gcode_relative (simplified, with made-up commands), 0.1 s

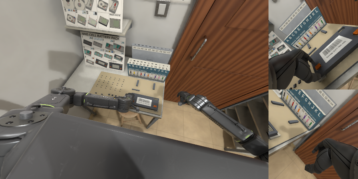R 455 -257 73, 0 0 -100, 99 14 0, 25, tips 13 13 105, 12 66 106, 6 36 63, -8 34 55, -18 33 50. L 368 86 67, 0 0 -100, -100 5 0, 19, tips 13 -18 105, 13 -63 105, 6 -37 63, -8 -34 55, -18 -32 50. Base. Head 12 60. Camera 119 13 695, 49 11 -87, 21 -98 0

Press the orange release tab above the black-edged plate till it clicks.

T1 G91 G1 X0.0 Y0.0 Z0.0 A0.0 B0.0 C0.0 S46.2
T1 M100 (thumb) 0.0 -3.2 -0.9
T1 M100 (index) -0.1 3.5 -0.9
T2 G91 G1 X11.1 Y22.3 Z4.0 A0.0 B0.1 C-1.7 S43.0
T2 M100 (thumb) 0.0 6.1 0.9
T2 M100 (index) -0.3 -5.2 0.8
